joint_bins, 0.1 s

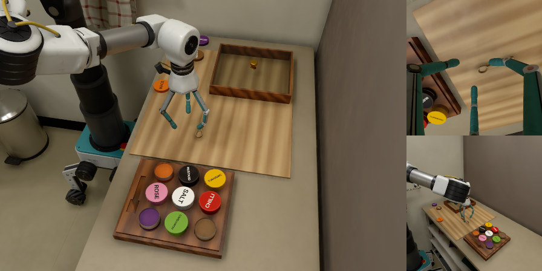R joints 70 61 -100 118 66 -71 24, 468 -276 89, 2 0 -100, 78 62 2, 70, tips 0 -41 199, 36 20 199, -36 21 199. Torso joints 518. Base. Camera 650 -950 870, -12 62 -78, 98 19 -1

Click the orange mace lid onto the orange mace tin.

126 123 125 136 121 125 145 101 128 128 128 128 128 128 128 128 128 129 128 128 128
